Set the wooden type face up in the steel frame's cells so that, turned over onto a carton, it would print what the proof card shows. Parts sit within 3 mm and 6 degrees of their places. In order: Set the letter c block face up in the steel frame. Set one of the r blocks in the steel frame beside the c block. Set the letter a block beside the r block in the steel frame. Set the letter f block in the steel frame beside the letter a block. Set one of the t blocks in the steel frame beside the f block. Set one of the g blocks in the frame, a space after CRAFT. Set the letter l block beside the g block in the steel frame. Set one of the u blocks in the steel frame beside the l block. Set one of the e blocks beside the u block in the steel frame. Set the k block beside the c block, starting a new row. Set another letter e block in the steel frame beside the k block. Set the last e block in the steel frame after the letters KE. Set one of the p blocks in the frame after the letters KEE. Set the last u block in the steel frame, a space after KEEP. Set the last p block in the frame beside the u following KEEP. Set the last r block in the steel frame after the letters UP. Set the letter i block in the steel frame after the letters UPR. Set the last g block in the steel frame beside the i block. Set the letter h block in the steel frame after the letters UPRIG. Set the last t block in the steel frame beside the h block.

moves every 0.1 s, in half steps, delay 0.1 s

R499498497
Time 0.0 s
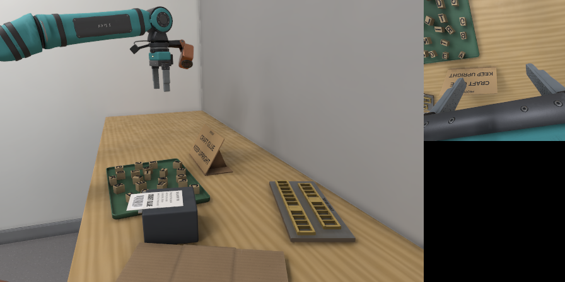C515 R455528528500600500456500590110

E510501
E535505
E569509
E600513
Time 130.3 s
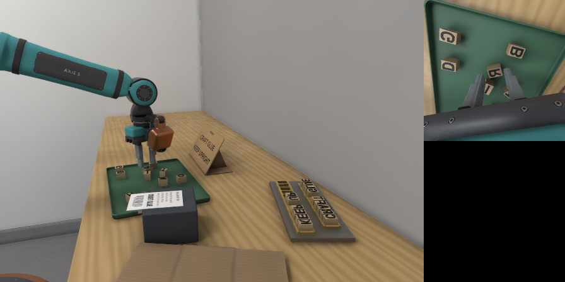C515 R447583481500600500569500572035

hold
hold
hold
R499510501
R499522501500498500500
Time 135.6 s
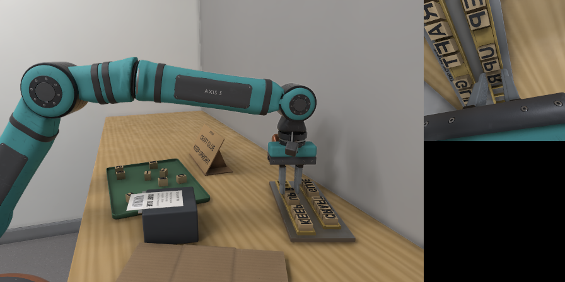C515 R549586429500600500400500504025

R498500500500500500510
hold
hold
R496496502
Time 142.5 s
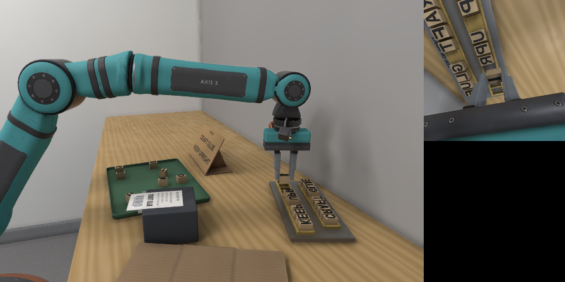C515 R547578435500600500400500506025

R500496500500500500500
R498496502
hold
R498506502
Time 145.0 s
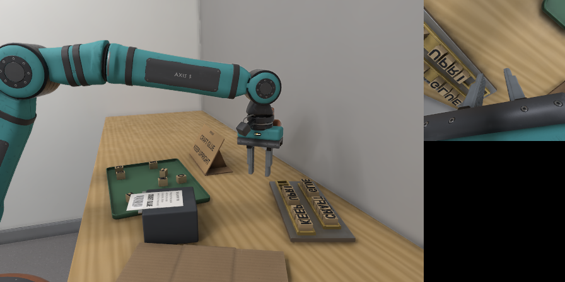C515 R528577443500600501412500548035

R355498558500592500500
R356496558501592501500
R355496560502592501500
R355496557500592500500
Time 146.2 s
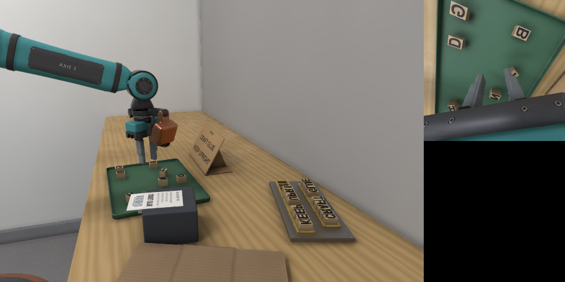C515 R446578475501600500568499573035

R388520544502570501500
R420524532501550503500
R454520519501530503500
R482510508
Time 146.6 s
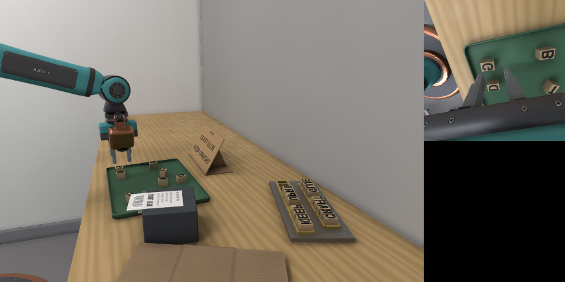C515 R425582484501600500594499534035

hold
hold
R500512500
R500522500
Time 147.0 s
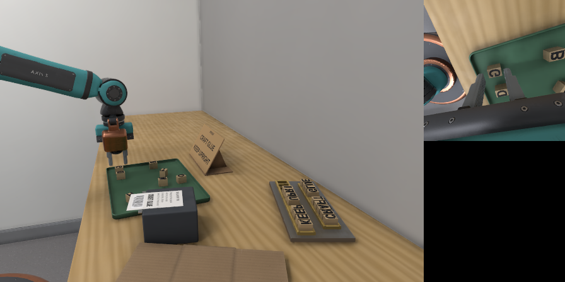C515 R422583485500600500596500529035

R500526500
R500520500
hold
R498502499500500500465
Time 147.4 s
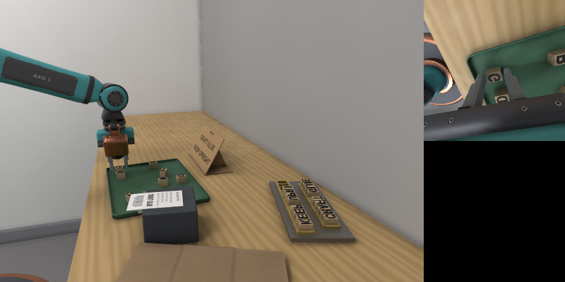C515 R423588485500600500596500529035

hold
hold
hold
R498494499
R498472499
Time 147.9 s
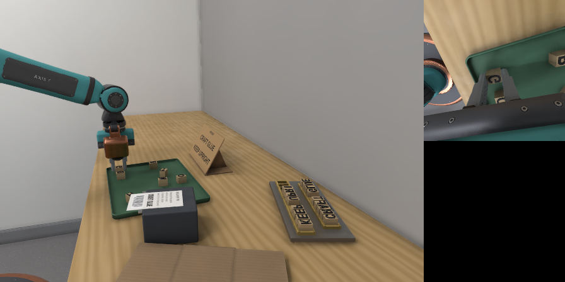C515 R423588485500600500596500529025

R501446498500498500500
R514436494501490498500
R534444485500476500500
R569460474500456500500
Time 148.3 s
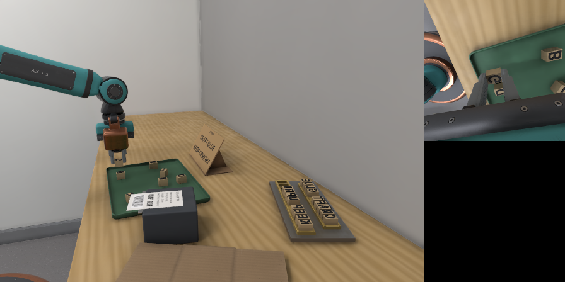C515 R423581485500600500595500531025

R601474463500436500500
R625486455498422499500
R635494450498412499500
R641498448500410497500
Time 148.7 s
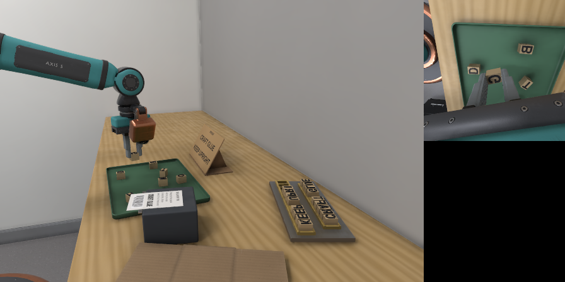C515 R440575479499600500577500564025

R643500447500408497500
R642500447501408497500
R641498448499408498500
R643498448499408498500
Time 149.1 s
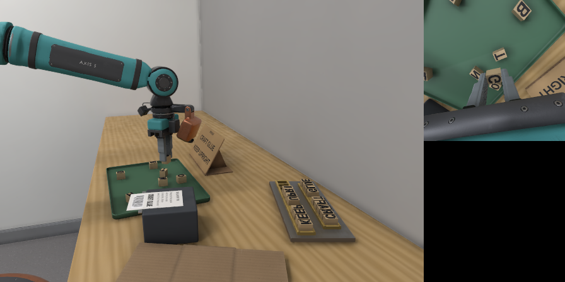C515 R467575469499600500528500596025

R642498447500408498500
R643500447500408498500
R641498448500408498500
R641498450499408497500
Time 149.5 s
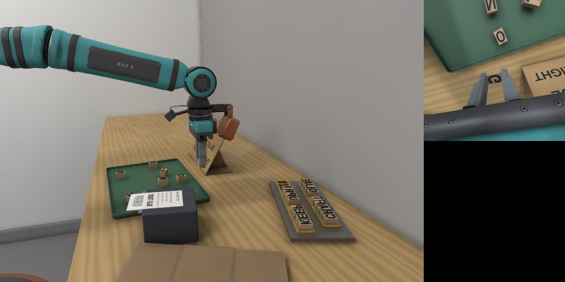C515 R491575461500600500475500597025

R641498449498408499500
R640502450498408499500
R640504450500410500500
R633506454500414500500
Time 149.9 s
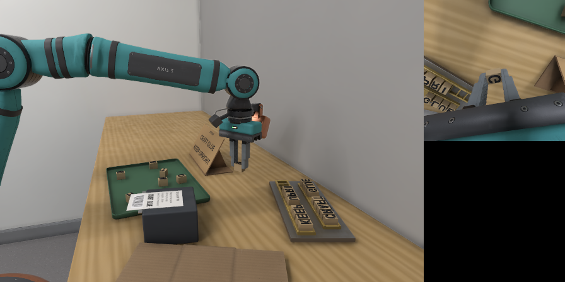C515 R522575450500600500420500560025

R620508456499422498500
R591512469499440498500
R559512478500460498500
R529506490500478498500
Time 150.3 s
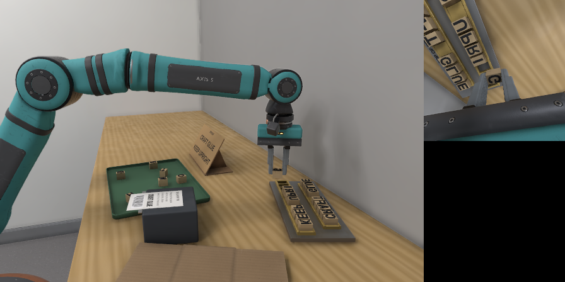C515 R545577441499600500401499513025

hold
hold
R496498502
hold
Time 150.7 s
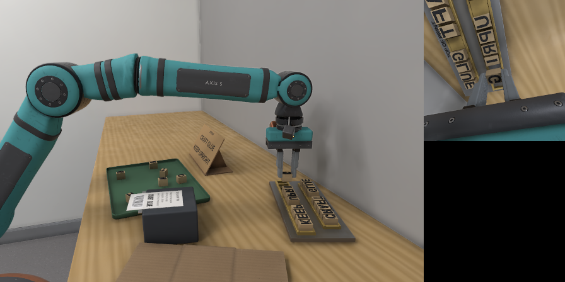C515 R549578440500600500400500503025

R498506502
R496520502
R496530500
R496532500
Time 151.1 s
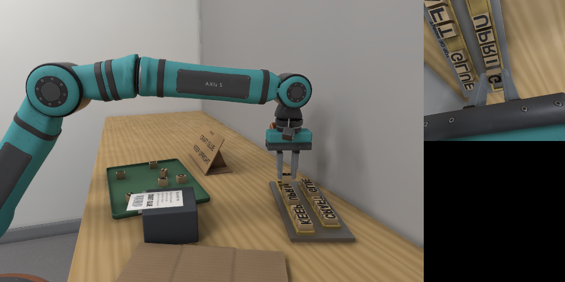C515 R549580440500600500400500504025

R498524500
R498516502
R498506502
hold
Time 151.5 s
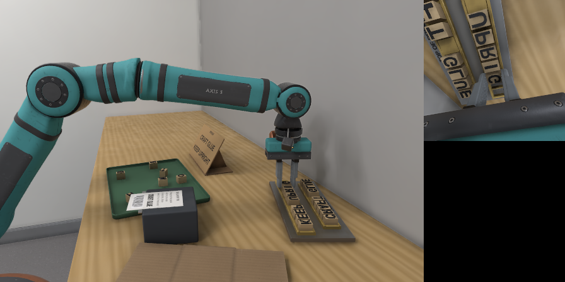C515 R549586440500600500400500504025

R498498500500500500510
hold
hold
hold
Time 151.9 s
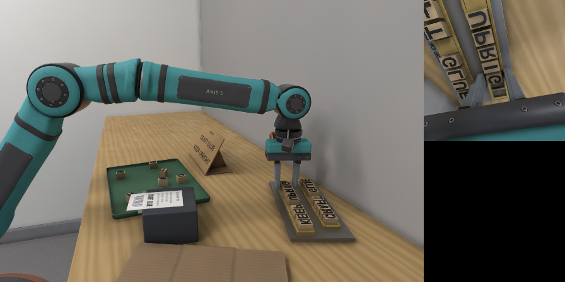C515 R549587440500600500400500504035

R496486500
R496464500
R488452500500502500500
R474454499500506500500
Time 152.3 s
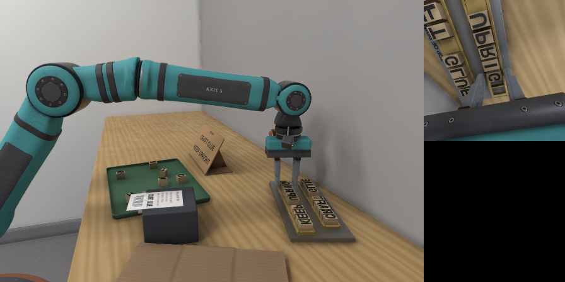C515 R549583440500600500400500504035

R444466496500512500500
R408476495500520500500
R377484491500526500500
R360490491500530500500
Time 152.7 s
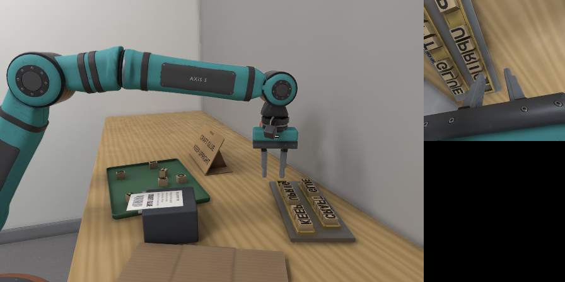C515 R537578439500600500401500513035

R352496489500532500500
R349498491500532500500
R348496488500532500500
R350496490500532500500
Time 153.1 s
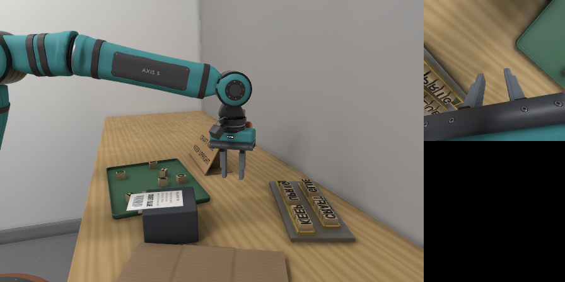C515 R509577437500600500406500533035

R350496489500532500500
R351498490500532500500
R349500490501532502500
R348504489501532502500
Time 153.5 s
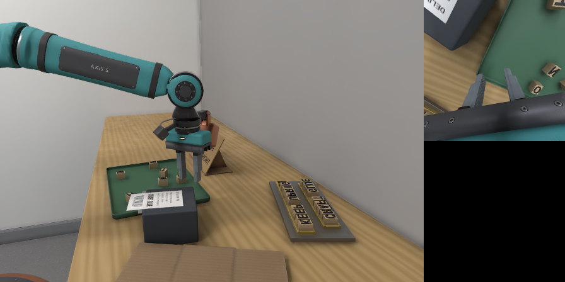C515 R481577435501600500415501552035

R354508488499532503500
R361514490498530501500
R386520493500526500500
R417524494500518500500
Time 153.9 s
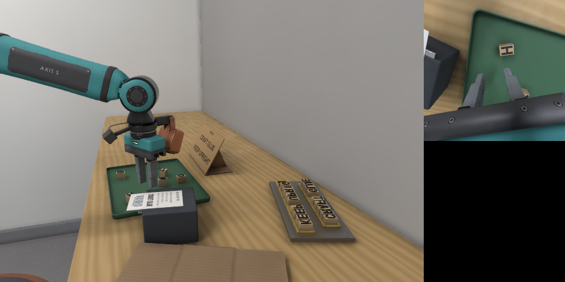C515 R454580433500600500427500569035

R452522497
R479512499500504503500
R493502499
R499498499500500500500
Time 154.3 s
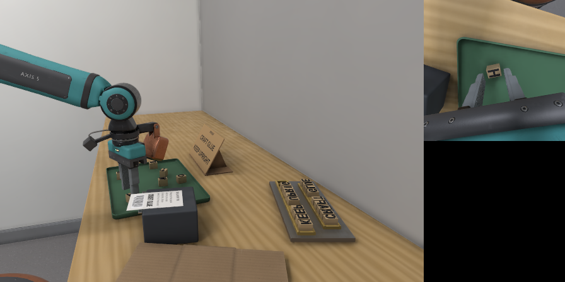C515 R446584432500600500432500573035

hold
hold
R497510500
R497522500
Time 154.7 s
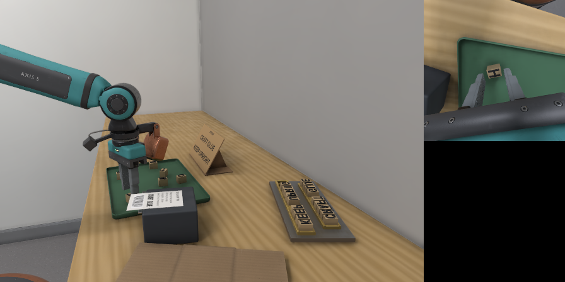C515 R446584432500600500432500573035

R497526500
R499518499
R499508499
R497502500500500500465
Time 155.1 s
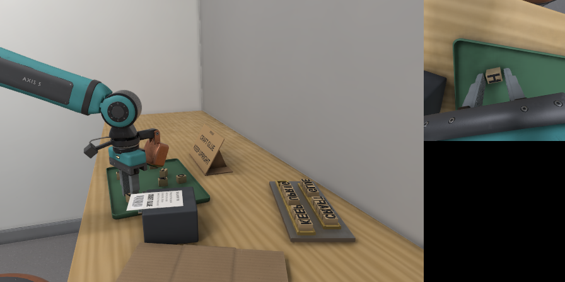C515 R446588432500600500432500573035

hold
hold
hold
R500494500
R500470500
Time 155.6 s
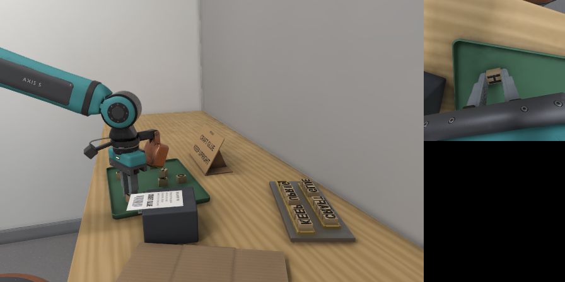C515 R445588432500600500432500573025

R500446500500502500500
R514436502500512500500
R534444504500524500500
R574460510500548500500
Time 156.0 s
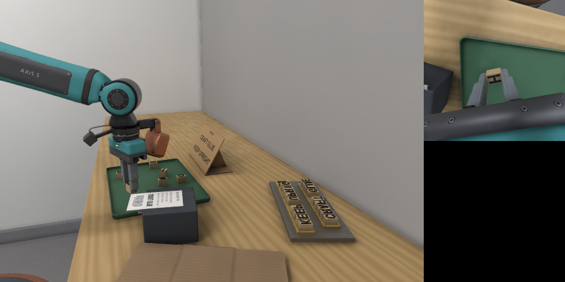C515 R447579432500600500435500576025

R604474514500568500500
R630488518500586500500
R640494519500592500500
R645496519501596498500
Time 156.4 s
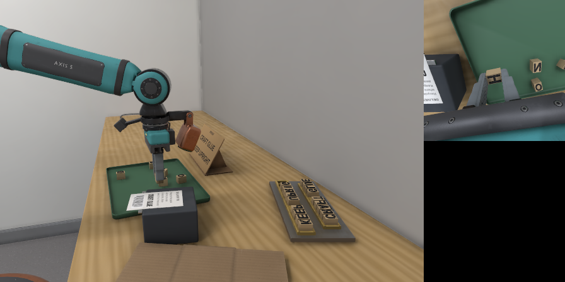C515 R468575435499600500476500597025

R647498518500598498500
R648498519500598498500
R647498521500598498500
R646498521499598498500
